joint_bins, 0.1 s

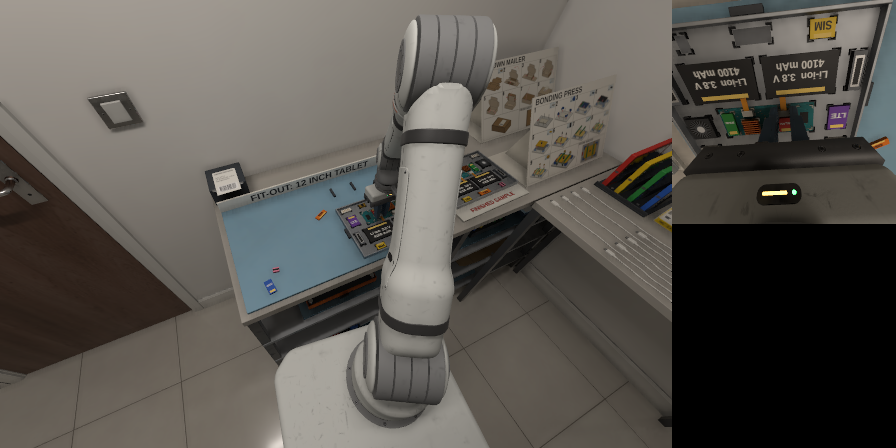R joints 22 32 117 0 31 151, 495 -174 40, 0 0 -100, -13 99 0, 15. Torso joints 492. Base. Head -17 52. Camera -4 128 697, 59 -18 -78, -29 -96 0

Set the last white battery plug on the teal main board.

128 129 128 128 127 128 23 128 128 128 128 128 128
